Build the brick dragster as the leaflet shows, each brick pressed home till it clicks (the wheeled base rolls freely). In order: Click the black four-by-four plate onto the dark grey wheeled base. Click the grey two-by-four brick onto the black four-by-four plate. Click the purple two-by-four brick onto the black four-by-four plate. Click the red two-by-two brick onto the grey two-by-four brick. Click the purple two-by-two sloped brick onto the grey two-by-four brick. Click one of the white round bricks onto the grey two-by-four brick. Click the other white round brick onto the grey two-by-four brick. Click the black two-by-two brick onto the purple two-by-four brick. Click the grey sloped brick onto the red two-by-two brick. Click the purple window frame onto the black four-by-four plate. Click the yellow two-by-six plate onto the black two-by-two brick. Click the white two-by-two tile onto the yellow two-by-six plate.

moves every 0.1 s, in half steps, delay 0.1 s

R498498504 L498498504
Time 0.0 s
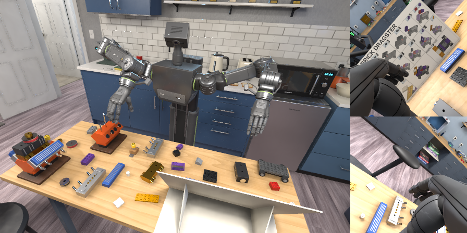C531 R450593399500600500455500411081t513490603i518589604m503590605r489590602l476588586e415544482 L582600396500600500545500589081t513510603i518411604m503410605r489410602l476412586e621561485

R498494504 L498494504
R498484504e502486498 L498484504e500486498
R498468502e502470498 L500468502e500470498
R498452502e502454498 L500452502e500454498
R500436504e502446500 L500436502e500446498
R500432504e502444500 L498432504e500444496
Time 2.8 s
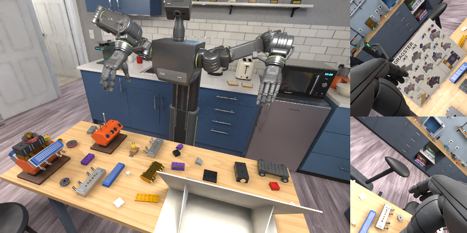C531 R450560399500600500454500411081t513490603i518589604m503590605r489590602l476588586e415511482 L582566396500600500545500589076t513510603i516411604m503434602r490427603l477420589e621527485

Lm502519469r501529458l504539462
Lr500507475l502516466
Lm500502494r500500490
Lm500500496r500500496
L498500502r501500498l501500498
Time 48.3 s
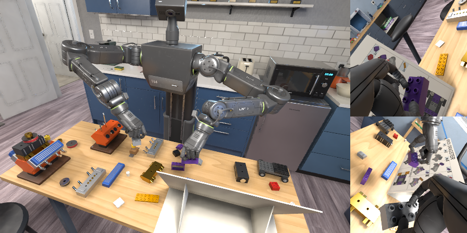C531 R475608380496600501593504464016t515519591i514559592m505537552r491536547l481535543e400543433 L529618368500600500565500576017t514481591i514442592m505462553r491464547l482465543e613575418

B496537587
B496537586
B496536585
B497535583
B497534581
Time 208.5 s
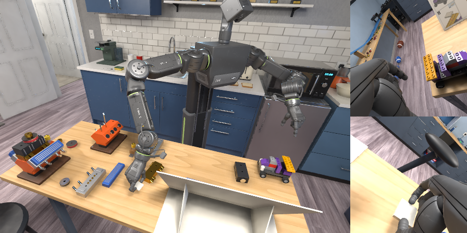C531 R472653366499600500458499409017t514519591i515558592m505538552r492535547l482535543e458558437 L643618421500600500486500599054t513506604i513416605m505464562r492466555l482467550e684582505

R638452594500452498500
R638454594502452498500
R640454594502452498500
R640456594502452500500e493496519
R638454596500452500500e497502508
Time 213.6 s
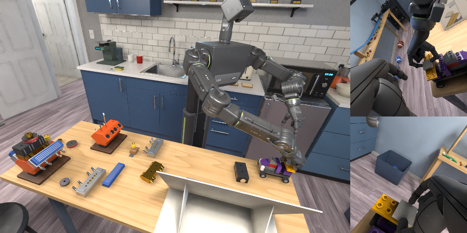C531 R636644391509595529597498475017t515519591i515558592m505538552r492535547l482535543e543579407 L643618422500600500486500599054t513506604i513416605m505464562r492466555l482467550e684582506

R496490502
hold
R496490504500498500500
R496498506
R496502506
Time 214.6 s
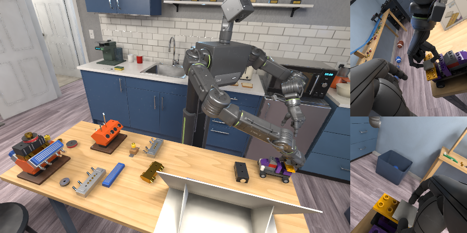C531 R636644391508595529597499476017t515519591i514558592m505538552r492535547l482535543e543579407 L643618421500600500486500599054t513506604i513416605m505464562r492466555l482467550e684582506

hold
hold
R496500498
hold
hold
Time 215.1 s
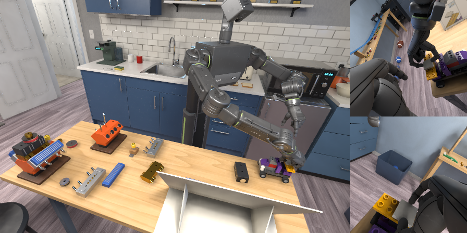C531 R635644391508595529597499476017t515519591i515558591m505538552r492535547l482535543e543579407 L643618422500600500486500599054t513506604i513416605m505464562r492466555l482467550e684582506

R498500502492500501500
R498500504482500503500
R498500504476500506500
R498500504472500506500
R498498504472500506500e507460491
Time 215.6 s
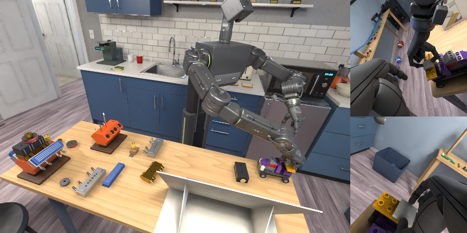C531 R635644391506598519597499476017t515519591i515558591m505538552r492535547l482535543e543576406 L643618422500600500486500599054t513506604i513416605m505464562r492466555l482467550e684582506

R498498504472500506500
R498498504472500506500
R498498506474500506500
R498498506480500504500
R498498504
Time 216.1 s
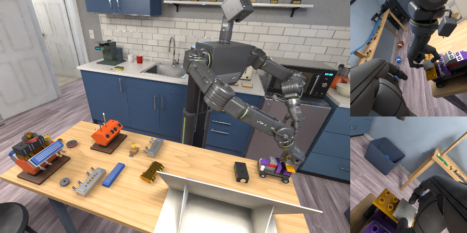C531 R635644390502600502597498476017t515519591i514558591m505538552r492535547l482535543e545569405 L643618421500600500486500599054t513506604i513416605m505464562r492466555l482467550e684582506

hold
R498498502498500500500
hold
hold
R496502502500500498500t498505497i501492497r499501500
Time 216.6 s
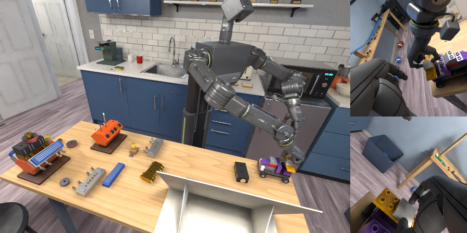C531 R635644390502600500597498476017t515519591i514558592m505538552r492535547l482535543e545568405 L643618421500600500486500599054t513506604i513416605m505464562r492466555l482467550e684582506

R496504504498500496500t498507497i501491497
R496508504
R496512502498500496500
R496516502500500498500i502490496
R496518502
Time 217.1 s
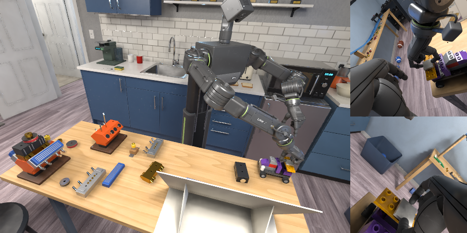C531 R635644390504600499597495476017t515519590i514559592m505538552r491536547l481535543e544569405 L643618422500600500486500599054t513506604i513416605m505464562r492466555l482467550e684582506

R496522502
R498520502
R496520502
hold
hold
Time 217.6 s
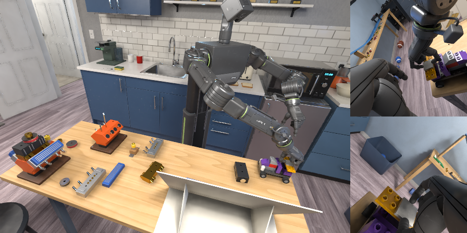C531 R636645390505600499597495476017t514519590i514559590m505538552r491536547l481535543e544570405 L643618422500600500486500599054t513506604i513416605m505464562r492466555l482467550e684582506

hold
hold
R496512502t500503499i501495499e506500502
R496508502t500501500i500499500
R496502502t500499500i500501500
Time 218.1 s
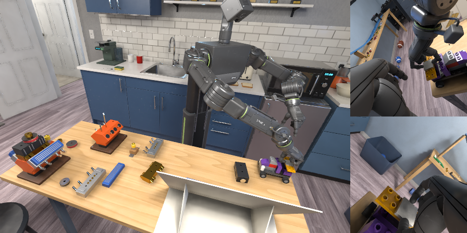C531 R635646390505600499597495476017t514519590i515559590m505538552r491536547l481535543e545570405 L643618422500600500486500599054t513506604i513416605m505464562r492466555l482467550e684582505

R496496502t500498500i500502501
R496490504t500497500i500502500
R496488504t499496500i499503500
R496484504t498491501i498508501m500499504r500500501l500499502
R498478502t498488507i498513508m500499505r500498505
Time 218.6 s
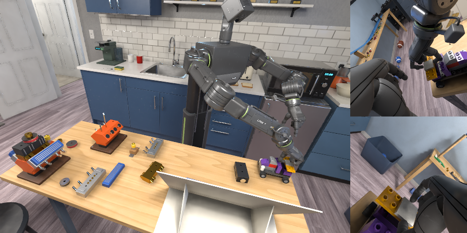C531 R635645390504600499597496476025t514514590i514564590m506538553r491536547l481535543e544569405 L643618421500600500486500599054t513506604i513416605m505464562r492466555l482467550e684582506

R498470502t499486512i499517515r500499504l501498505
R496462502t500484512i500515513m500500505l501499502
R488452501t501484507i501514505m500500505r501498503l500500501
R478442498t501490502r501498503l501499502
R458430495500500502500t500495500e457448485
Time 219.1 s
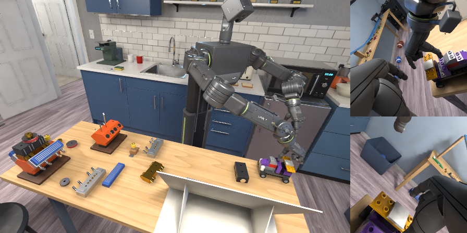C531 R634638390504600499597496476059t513491604i513588604m505537561r492533553l482533547e541564403 L643618421500600500486500599054t513506604i513416605m505464562r492466555l482467550e684582506

R437422493500500504500m500500501
R419416490502500504500t499499500r500501501l500500501
R409416489502500504500l500500501
R411424489502500504500
R423434490502500504500
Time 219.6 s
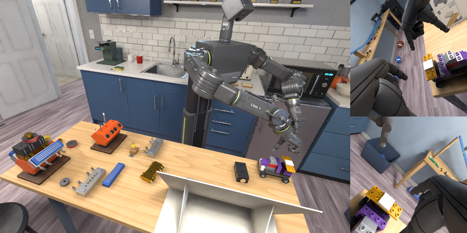C531 R620623388502600499597498476061t513490603i513589604m505537562r492533555l482532549e527553400 L643618421500600500486500599054t513506604i513416605m505464562r492466555l482467550e684582506

R439450493l500501501
R456464495
hold
R486490501500500502500
hold
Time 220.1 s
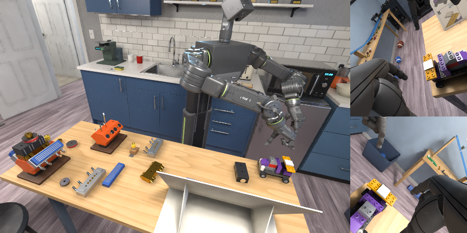C531 R612616386501600500597499476061t513490603i513589604m505537562r492534555l482533550e518550400 L643618421500600500486500599054t513506604i513416605m505464562r492466555l482467550e684582506

hold
hold
R498498502
hold
R498498500
R496498500
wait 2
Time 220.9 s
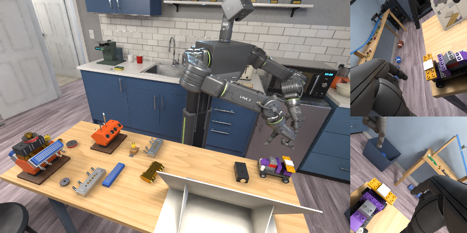C531 R612616386501600500597499476061t513490603i513589604m505537562r492534555l482533550e518549400 L643618421500600500486500599054t513506604i513416605m505464562r492466555l482467550e684582506

R498500502
hold
hold
hold
hold
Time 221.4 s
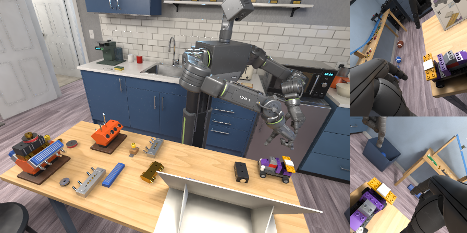C531 R612616386501600500597499476061t513490603i513589604m505537562r492534555l482533550e518550400 L643618421500600500486500599054t513506604i513416605m505464562r492466555l482467550e684582506

hold
R498498502
hold
hold
hold
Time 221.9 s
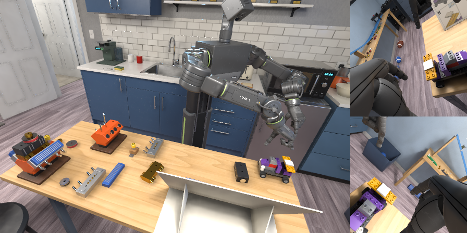C531 R612616386501600500597499476061t513490603i513589604m505537562r492534555l482533550e518550400 L643618421500600500486500599054t513506604i513416605m505464562r492466555l482467550e684582506

done
